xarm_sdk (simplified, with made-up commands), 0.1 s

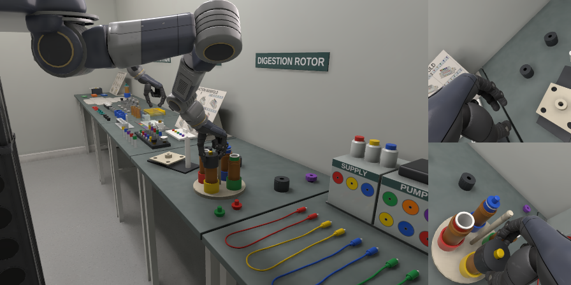R 478 -88 920, 0 0 -100, 100 10 0, 43, tips 15 17 124, 25 76 125, 6 74 125, -10 41 61, -21 40 55. L 453 379 1032, 0 0 -100, -99 15 0, 23, tips 15 -28 124, 24 -66 125, 6 -66 125, -10 -40 66, -22 -39 60. Base. Camera 27 -891 1245, 48 83 -29, 87 -50 -1
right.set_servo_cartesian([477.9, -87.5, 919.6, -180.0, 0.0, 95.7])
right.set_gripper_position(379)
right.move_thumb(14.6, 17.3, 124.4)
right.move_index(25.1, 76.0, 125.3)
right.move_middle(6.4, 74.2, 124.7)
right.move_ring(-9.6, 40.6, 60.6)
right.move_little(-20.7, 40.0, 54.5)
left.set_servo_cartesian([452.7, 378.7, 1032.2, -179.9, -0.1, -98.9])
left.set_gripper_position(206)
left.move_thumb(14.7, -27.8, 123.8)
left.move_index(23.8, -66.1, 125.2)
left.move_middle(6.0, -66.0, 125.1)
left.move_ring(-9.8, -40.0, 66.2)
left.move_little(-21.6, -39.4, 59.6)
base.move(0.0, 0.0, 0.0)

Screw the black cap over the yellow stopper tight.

right.set_servo_cartesian([477.6, -86.9, 907.3, -180.1, 0.0, 95.8])
right.set_gripper_position(249)
right.move_thumb(18.7, 56.9, 111.1)
right.move_index(22.1, 54.1, 120.2)
right.move_middle(6.0, 56.3, 118.7)
right.move_ring(-9.7, 40.6, 58.5)
right.move_little(-20.7, 40.0, 52.5)
left.set_servo_cartesian([452.5, 378.8, 1032.2, -179.9, -0.1, -98.9])
left.set_gripper_position(203)
left.move_thumb(14.8, -27.8, 123.8)
left.move_index(23.8, -65.4, 125.2)
left.move_middle(6.0, -66.1, 125.1)
left.move_ring(-9.9, -39.9, 66.2)
left.move_little(-21.4, -39.5, 59.7)
base.move(0.1, 0.1, 0.0)
